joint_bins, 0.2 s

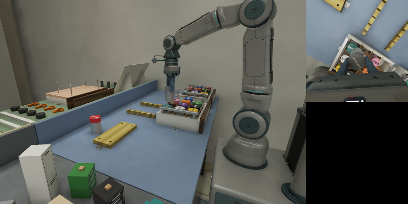R joints 15 2 -2 109 0 69 -54, 431 -115 181, -1 0 -100, 59 -81 -1, 47. Torso joints 366. Base. Camera 181 673 363, 38 -87 -30, -91 -41 2

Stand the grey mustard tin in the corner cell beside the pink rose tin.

141 136 118 118 128 129 74 87 128 128 128 128
